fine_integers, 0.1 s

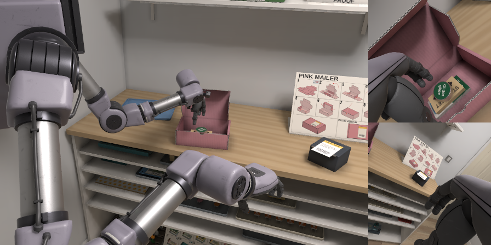R 449 -300 1095, 29 17 -94, 83 44 34, 52, tips 15 13 124, 24 80 126, 5 80 125, -14 81 121, -35 81 109. L 579 343 1002, 0 0 -100, -65 -76 -1, 80, tips 14 1 125, 25 -96 127, 5 -93 126, -11 -38 82, -26 -35 68. Base. Camera 78 -811 1593, 32 84 -44, 94 -35 1
44950,-30011,109498,15126,25229,4435,5192,1454,1345,12413,2351,8034,12556,500,8040,12544,-1383,8098,12140,-3529,8149,10943,57932,34294,100162,-29447,10813,-38,7990,1446,78,12540,2493,-9561,12656,500,-9263,12609,-1077,-3802,8212,-2631,-3491,6797,0,0,0

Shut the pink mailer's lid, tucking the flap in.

44954,-30009,109504,15124,25226,4444,5187,1468,1383,12491,2330,8006,12557,500,8049,12544,-1366,8114,12141,-3566,8126,10945,57958,34303,100153,-29449,10813,-37,9578,1486,1146,12293,2637,-10556,12392,500,-10663,12510,-1577,-10202,12312,-3731,-8991,10797,11,22,1
